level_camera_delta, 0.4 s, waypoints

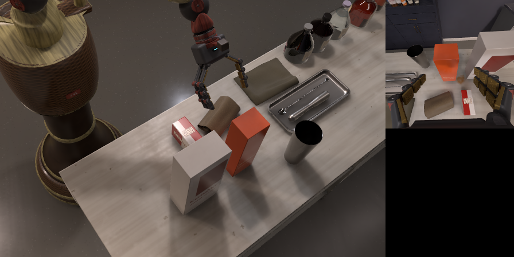R 180 966 675, 41 72 -55, -80 0 -60, 125. Camera 1255, 7 86 50, 100 -8 0

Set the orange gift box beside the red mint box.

R525501483502500501500
